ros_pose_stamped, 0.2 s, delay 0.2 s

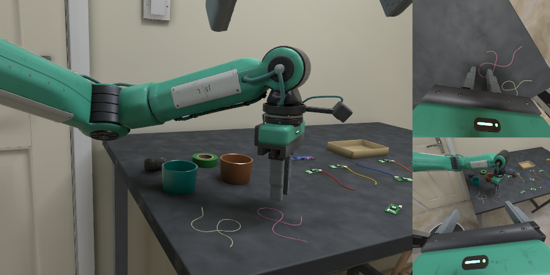R 484 -51 1156, 13 83 -54, 99 -6 15, 110. L 652 251 891, 4 -5 -100, -72 -70 1, 26. Camera 358 -252 1122, 28 93 -25, 96 -28 6
right_pose: {position: {x: 0.4838, y: -0.0511, z: 1.1560}, orientation: {x: -0.615, y: -0.628, z: -0.389, w: 0.278}}
right_gripper: {position: 0.1100}
left_pose: {position: {x: 0.6523, y: 0.2511, z: 0.8912}, orientation: {x: 0.921, y: -0.389, z: 0.028, w: 0.015}}
left_gripper: {position: 0.0259}

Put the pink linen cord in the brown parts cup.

right_pose: {position: {x: 0.4839, y: -0.0510, z: 1.1559}, orientation: {x: -0.614, y: -0.628, z: -0.389, w: 0.278}}
left_pose: {position: {x: 0.6524, y: 0.2520, z: 0.8864}, orientation: {x: 0.921, y: -0.389, z: 0.029, w: 0.015}}
